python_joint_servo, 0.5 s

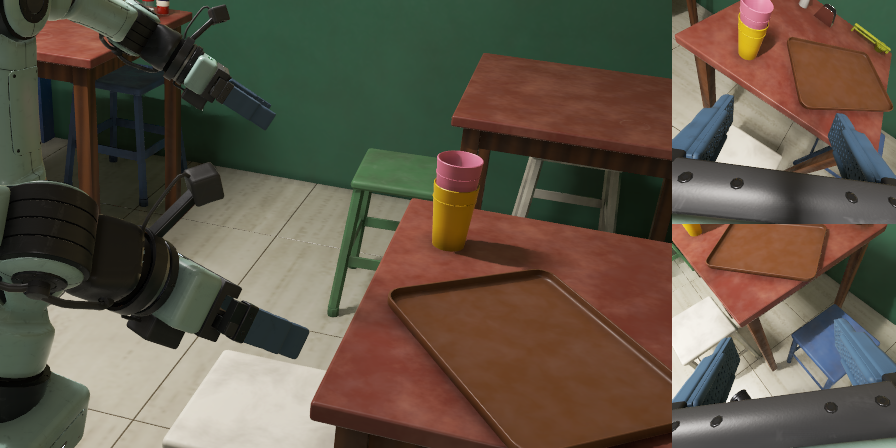R joints -33 -17 -8 120 15 31 122, 302 -37 261, 48 66 -57, 84 -54 9, 94. L joints 59 -27 -26 118 64 62 89, 111 528 253, 82 23 -52, 37 -91 19, 94. Torso joints 167. Camera 518 -680 682, -20 88 -43, 96 26 8
right.servo_j([-0.577, -0.301, -0.136, 2.095, 0.268, 0.537, 2.137])
right.gripper.move(0.094)
left.servo_j([1.030, -0.464, -0.460, 2.059, 1.124, 1.077, 1.556])
left.gripper.move(0.094)
torso.move(0.167)

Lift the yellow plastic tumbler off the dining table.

left.servo_j([0.867, -0.173, -0.404, 1.934, 1.495, 0.841, 1.254])
